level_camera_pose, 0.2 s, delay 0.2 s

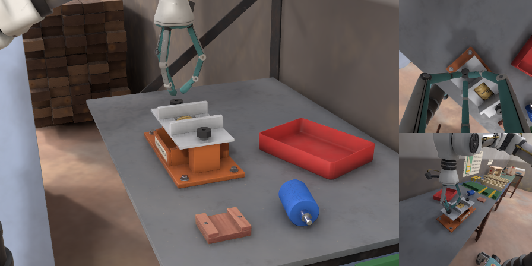R -58 377 1165, 0 100 0, 61 0 -79, 17, tips 0 -17 197, 12 7 196, -12 7 196. Camera 1297, -1 38 92, 100 2 0
R486594541500600500561500421017t500500500i500500500m500500500

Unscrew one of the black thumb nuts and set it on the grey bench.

R485601541500600500554500416036t500492503i509505504m491505504
